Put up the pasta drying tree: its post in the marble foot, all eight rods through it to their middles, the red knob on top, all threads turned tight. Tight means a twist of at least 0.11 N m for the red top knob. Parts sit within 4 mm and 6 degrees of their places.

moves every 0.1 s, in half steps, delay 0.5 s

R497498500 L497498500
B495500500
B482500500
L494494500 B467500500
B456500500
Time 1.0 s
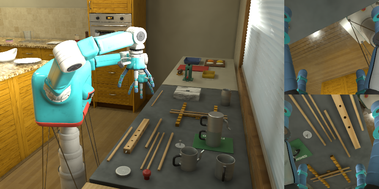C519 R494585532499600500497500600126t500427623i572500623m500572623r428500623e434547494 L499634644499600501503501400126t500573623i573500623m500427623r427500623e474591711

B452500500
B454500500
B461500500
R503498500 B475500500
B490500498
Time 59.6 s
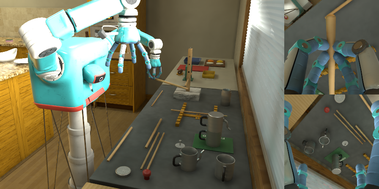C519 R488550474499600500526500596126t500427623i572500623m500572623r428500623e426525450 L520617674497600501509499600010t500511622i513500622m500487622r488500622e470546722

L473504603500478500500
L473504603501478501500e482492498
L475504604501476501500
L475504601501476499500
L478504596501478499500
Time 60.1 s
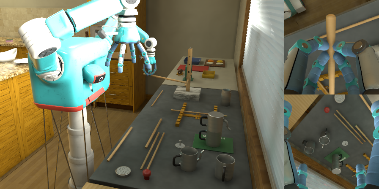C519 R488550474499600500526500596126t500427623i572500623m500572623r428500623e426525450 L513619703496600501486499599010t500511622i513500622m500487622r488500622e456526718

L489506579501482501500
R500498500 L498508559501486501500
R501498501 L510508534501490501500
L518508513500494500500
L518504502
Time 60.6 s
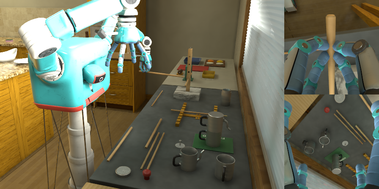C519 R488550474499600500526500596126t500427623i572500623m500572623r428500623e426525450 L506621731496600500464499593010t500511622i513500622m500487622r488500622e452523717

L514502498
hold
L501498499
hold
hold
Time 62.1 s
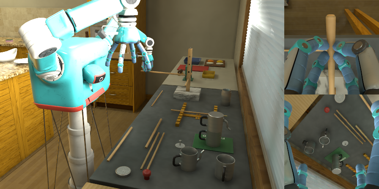C519 R488550474499600500527500596126t500427623i572500623m500572623r428500623e426525450 L511624744495600500453498588010t500511622i513500622m500487622r488500622e457531720

L509498497
L509498497
L509498497
hold
hold
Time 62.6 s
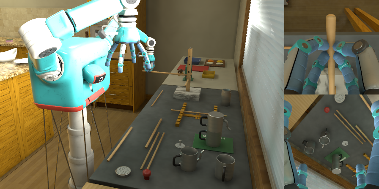C519 R488550474499600500527500596126t500427623i572500623m500572623r428500623e426525450 L514623743495600500453498588010t500511622i513500622m500487622r488500622e458532721

hold
L506496497t500479486i470501477m501529479r529501477
L514496495t500484490i476501484m501523486r523501484
L527498494t500487493i480501488m501518490r519501488
L537498490t500490495i483502491m501515493r515502491
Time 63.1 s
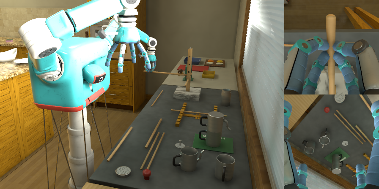C519 R488550474499600500527500596126t500427623i572500623m500572623r428500623e426525450 L516624742495600500453498588010t500511622i513500622m500487622r488500622e459534721

L550498486t500491495i486502492m501512494r513502492
L557498482t500492496i487502493m501511495r511502494
L561498480t500493497i489502494m501510496r510502495
L563498482t500494497i489501495m501508496r509501495
L563500482i490501495m501508496r508501496
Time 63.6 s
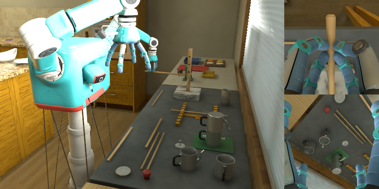C519 R488550474499600500527500596126t500427623i572500623m500572623r428500623e426525450 L519624741495600500453498588011t500511622i513500622m500487622r488500622e460536722

L564500480i491502495m501508496r508501496
L561498480t500494497i491501495m501507496r507501496e557538479
L560498482i491501496m501507497r507501497
L554498484t500495497i491501496m501507497r507501496
L543500487i492501496m501507497r507501496
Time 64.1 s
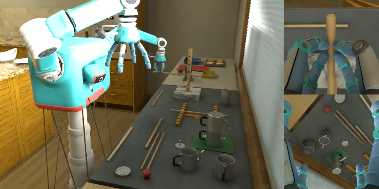C519 R488550474499600500527500596126t500427623i572500623m500572623r428500623e426525450 L535624737495600500453498588013t500512623i514500623m500486623r488500622e470549722

L530498491i492501496m501507497r507501497
L519498493i492501496m501507497r506501497
L509498497t500495498i492501496m501506497r506501497
Li492502496m501506497r507502497
Li492502496m501506497r506502497
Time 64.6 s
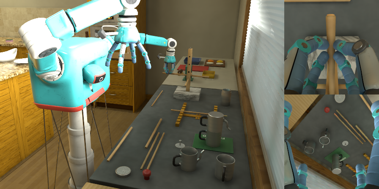C519 R488550474499600500527500596126t500427623i572500623m500572623r428500623e426525450 L552624731495600500453498588013t500512623i514500623m500486623r487500622e485560716

Li492502496m501506497r506502497
Lt500496498i494501497m501505498r505501498
Lt500499499i498500499m500502499r502500499
Lt500501500i501500500m500499500r499500500
Lt500502500i502500500m500498500r498500500
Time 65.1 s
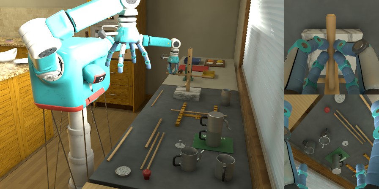C519 R488550474499600500527500596126t500427623i572500623m500572623r428500623e426525450 L557624730495600500453498588013t500512623i514500623m500486623r487500622e490562712

Lt500504500i504500500m500496500r496500500
Lt500504500i503500500m500496500
Lt500504500
Li501500500r498500500
L497496500t500505500i504500500m500496500r495500500
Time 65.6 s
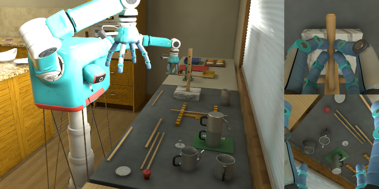C519 R488550474499600500527500596126t500427623i572500623m500572623r428500623e426525450 L557624730495600500453498588014t500513623i515500623m500486623r487500623e490562712

L499484501i505500500
L499472499
L497466489500504500500r498500501
L494468473500510500500t500505500i505500500m500495500r495500500
L489478453499516499500r495500500
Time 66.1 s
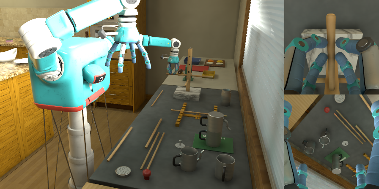C519 R488550474499600500527500596126t500427623i572500623m500572623r428500623e426525450 L557624730495600500453498588023t500518623i518500623m500482623r483500622e490562712

L482490432499524499500r495500500
L477506415500530500500
L474518403500534500500
L474522397499536499500
L473522396499536499500
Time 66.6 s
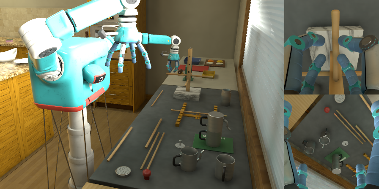C519 R488550474499600500527500596126t500427623i572500623m500572623r428500623e426525450 L557618727495600500456498590032t500523623i523500623m500478623r478500623e488559714

L473520399500536500500
L473522399499536501500
L473522399497536500500
L473522399499536499500
L473522396499536499500
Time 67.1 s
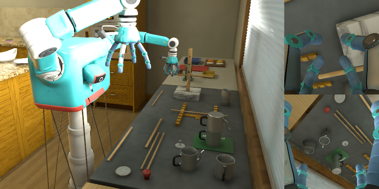C519 R488550474499600500527500596126t500427623i572500623m500572623r428500623e426525450 L551621703497600501484498599039t500526623i526500623m500474623r473500623e483555717

L473522399500536500500
L473522399500534500500
L473522399499534499500
L473522399499536499500e545532455
L473522399500536500500
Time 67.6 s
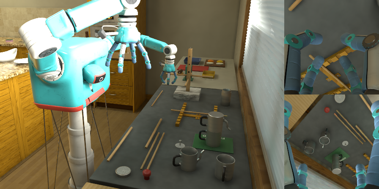C519 R488550474499600500527500596126t500427623i572500623m500572623r428500623e426525450 L544627675498600502519499598039t500526623i526500623m500474623r473500623e486560715

L473520399500536500500
L474522397500536500500
L473522399500536500500
L474522400499536499500
L474524406499534499500
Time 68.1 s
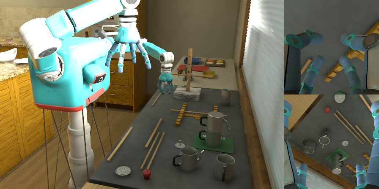C519 R488550474499600500527500596126t500427623i572500623m500572623r428500623e426525450 L537634646499600502551499586039t500526623i526500623m500474623r473500623e497569705

L477528415500530500500
L482532432500522500500
L487530454499516499500
L491526476499510499500
L495520491
